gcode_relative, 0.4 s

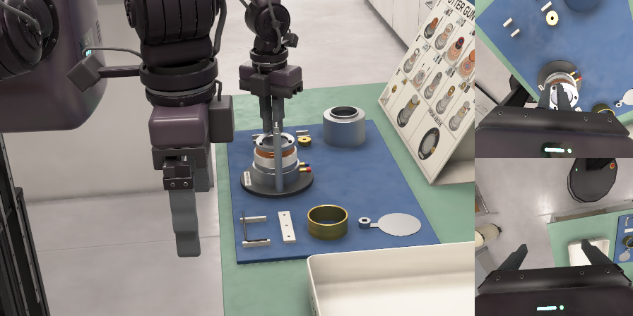R 336 -466 314, 0 0 -100, 0 100 0, 110. L 407 183 110, 0 0 -100, 84 -55 0, 12. Base. Camera 426 -1080 672, -6 89 -44, 100 4 -7

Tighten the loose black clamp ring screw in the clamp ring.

T2 G91 G1 X0.4 Y-0.6 Z-0.1 A0.1 B0.0 C47.3 S12.4
